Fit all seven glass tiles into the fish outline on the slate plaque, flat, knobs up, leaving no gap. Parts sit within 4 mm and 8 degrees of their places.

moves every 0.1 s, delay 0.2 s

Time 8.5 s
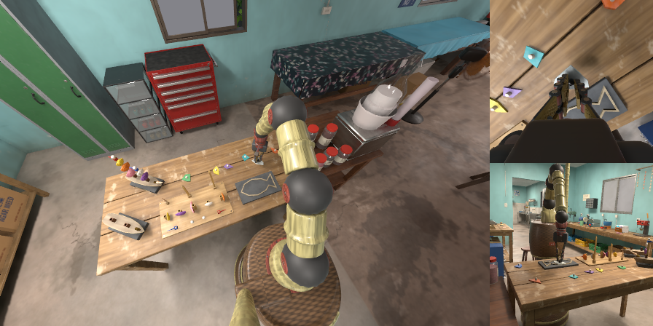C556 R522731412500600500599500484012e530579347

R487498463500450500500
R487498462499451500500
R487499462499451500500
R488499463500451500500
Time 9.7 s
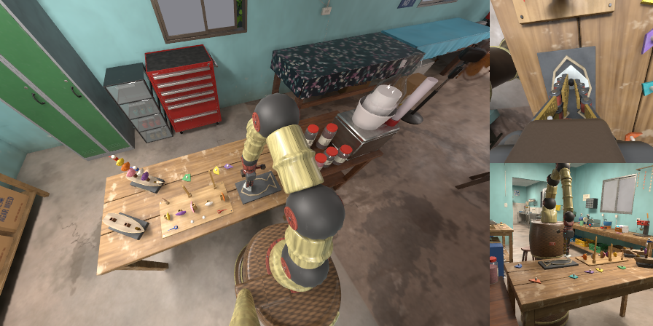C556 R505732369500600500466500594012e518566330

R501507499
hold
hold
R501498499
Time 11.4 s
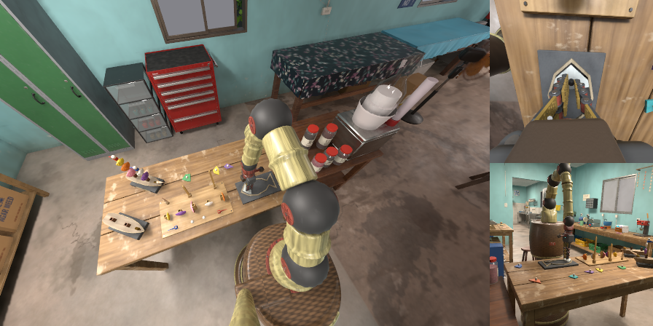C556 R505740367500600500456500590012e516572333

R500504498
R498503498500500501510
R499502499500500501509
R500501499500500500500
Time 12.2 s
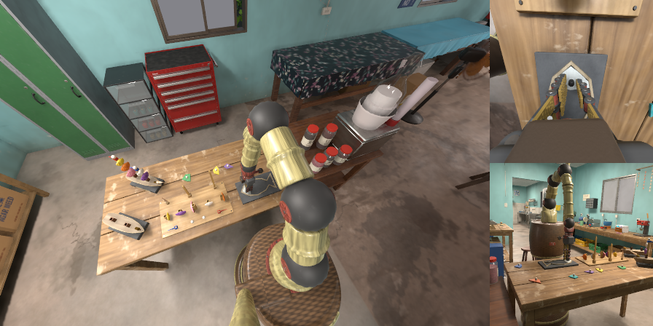C556 R504744367500600500457500590022e515575335

hold
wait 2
R501488499
R502477501
R507472508
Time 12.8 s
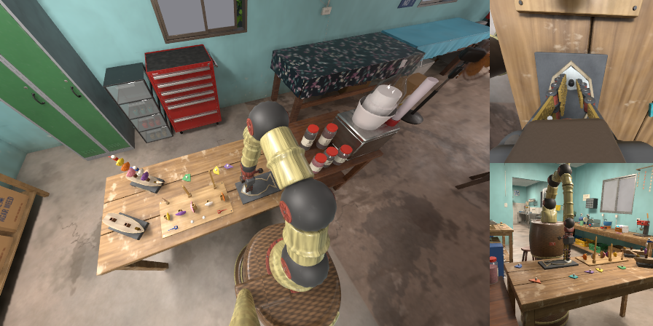C556 R504743367500600500457500590021e515575335

R513475516500500500527
R519484529
R524494539
R528499545499501500500
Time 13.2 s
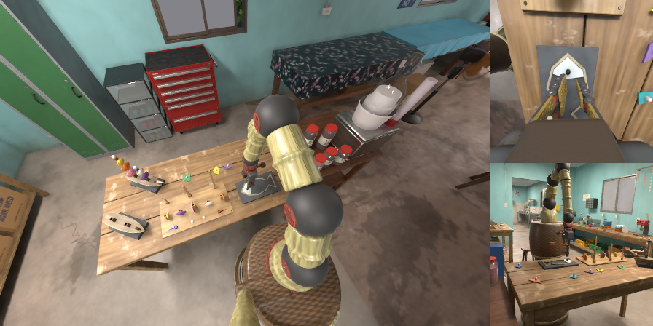C556 R507733373500600500457500590021e519568332

R531499549
R532498549501501500500
R532498549
R532497550501501499500
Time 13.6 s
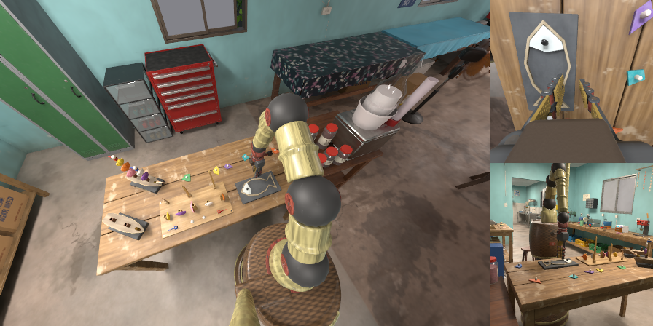C556 R519733392500600499458501591037e527572339

R532498550
R532499550501501500500
R532500550501502500500
R532500550
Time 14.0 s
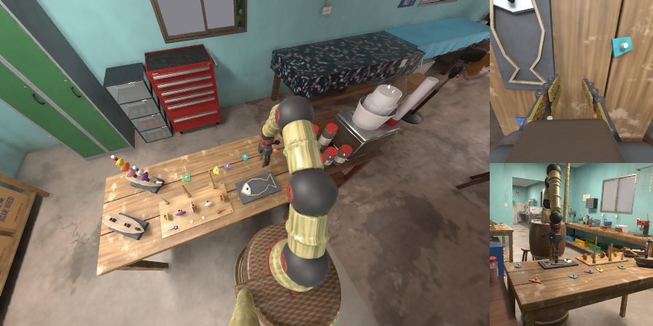C556 R533733414500600499459501591048e535580348

R531502549
R528509545
R525515540501501499500
R519515531
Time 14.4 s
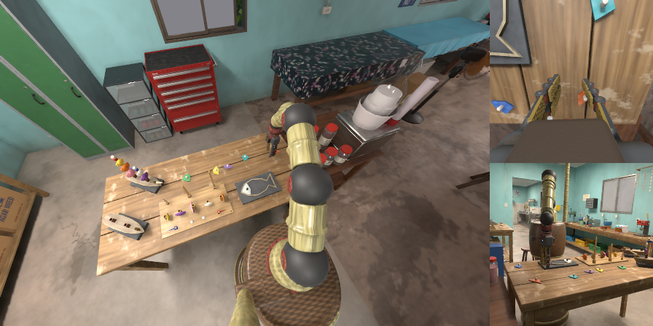C556 R546734436500600499460501592048e543592356

R513510521502501500500
R506503510
hold
hold
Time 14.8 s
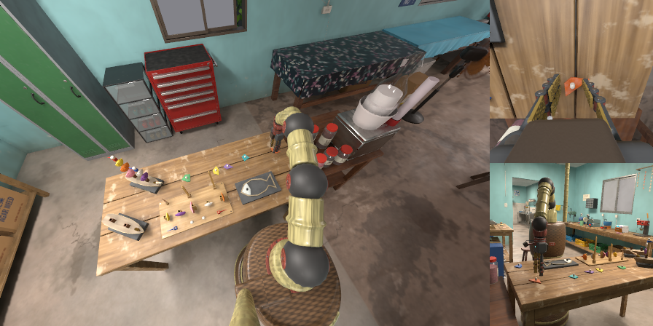C556 R554741447499600499461501592048e548608362

hold
hold
hold
R498498499
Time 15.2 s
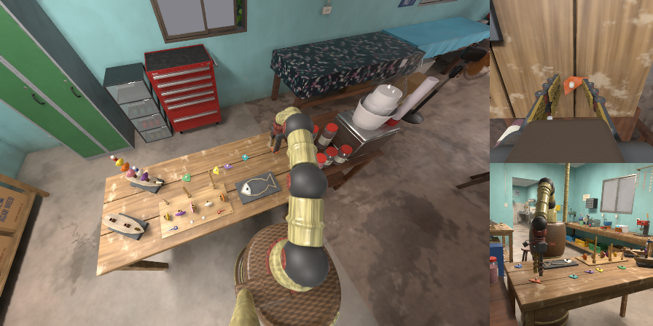C556 R554740448500600500461500592048e548608363

hold
R498498498
hold
hold
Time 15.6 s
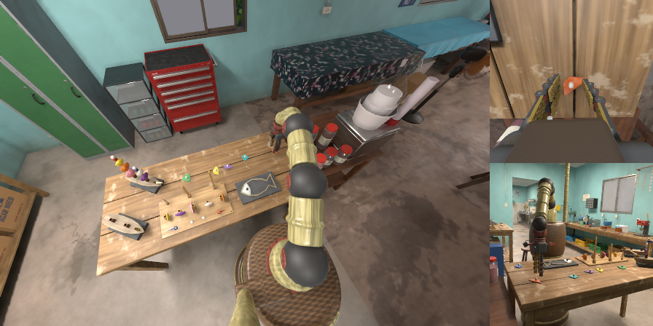C556 R554740448500600500461500592048e548608363

hold
R505504501500500500482
R510510503
R511514502
R508513501
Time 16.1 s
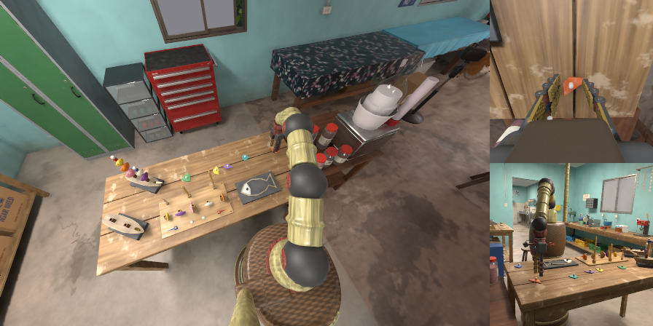C556 R555741449500600500461500592048e549609363

R504508500501500500460
R501503499501500499460
R499499499
R498499498500500500500
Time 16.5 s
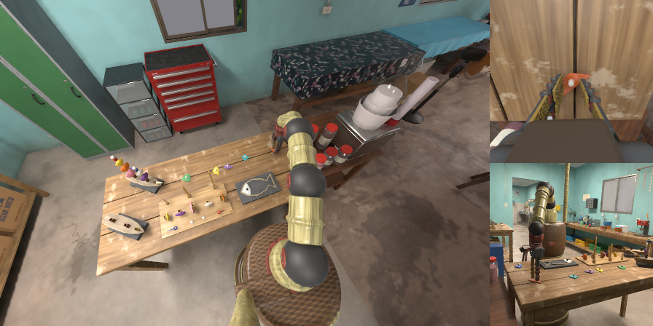C556 R558747450499600500461500592032e550615364

hold
R500498499
R500497499
R500489498
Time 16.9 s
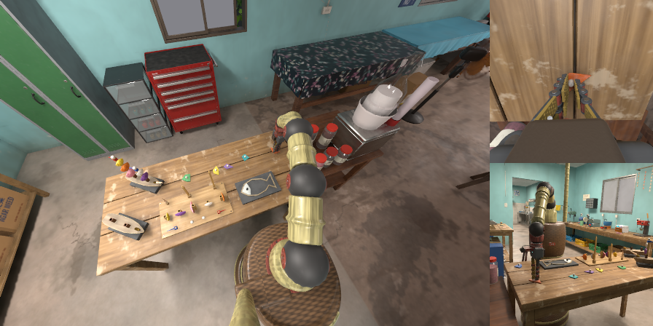C556 R558748450500600500461500592012e550615365

R499480497
R497472489500503500500
R494470477500506500500
R491472465500510500500
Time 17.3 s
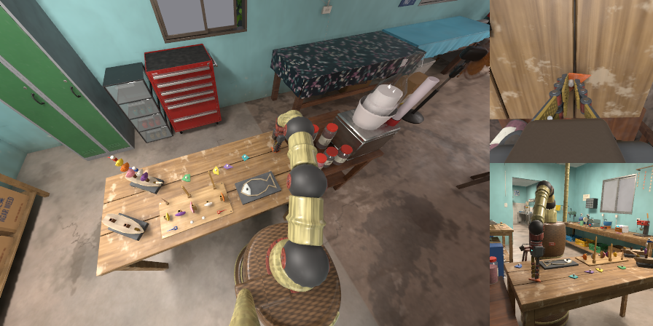C556 R558744449500600500461500592011e550612363

R489478455499513500500
R488486447499515500500
R487491443499517500500
R486496440498517500500
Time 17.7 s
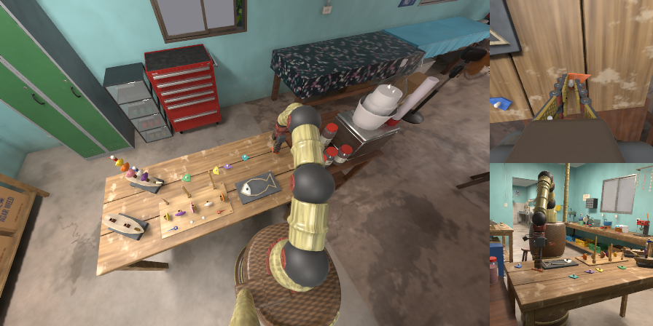C556 R555733436500600501475499597011e549593356

R486498440498517500500
R486499440499518500500
R486499441499517500500
R488498445499516500500
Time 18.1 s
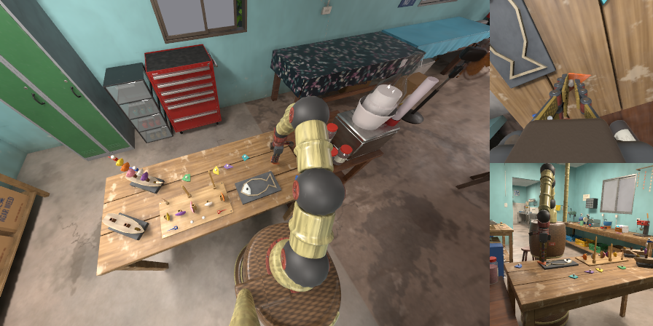C556 R549731412500600501500499600011e546579346

R489500452499514501500
R491508463499511501500
R494517473499508500500
R498519486
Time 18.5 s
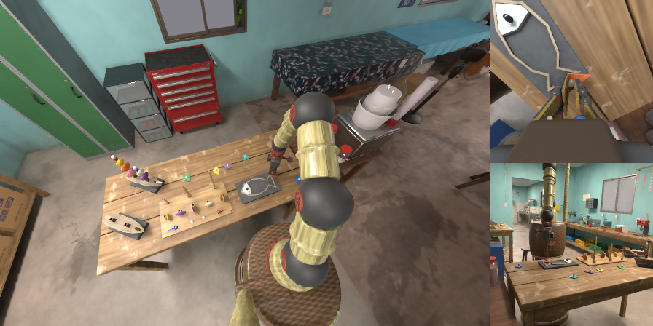C556 R544731389500600501524499597011e543570338

R500516495
R500507499
hold
hold
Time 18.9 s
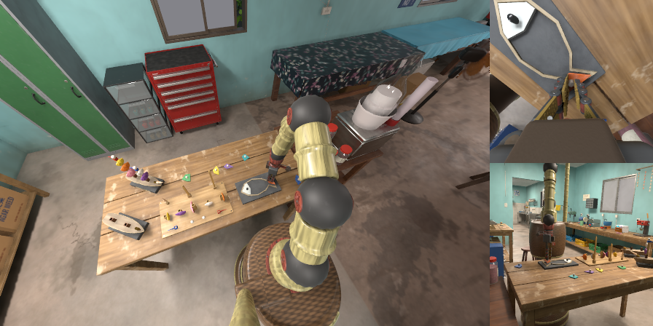C556 R542739382500600500531500595011e542574339

R500498499
hold
hold
R501499500
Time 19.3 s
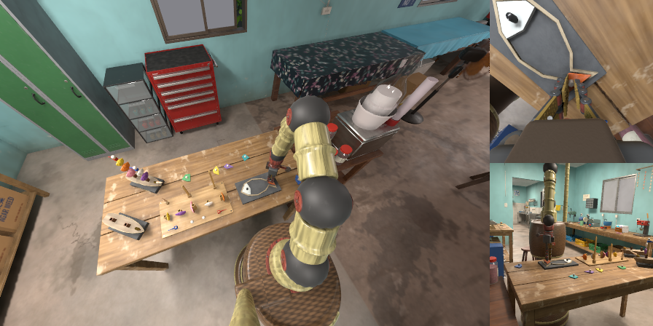C556 R542740382500600500531500595011e542574340

hold
hold
hold
R501500498500502500500
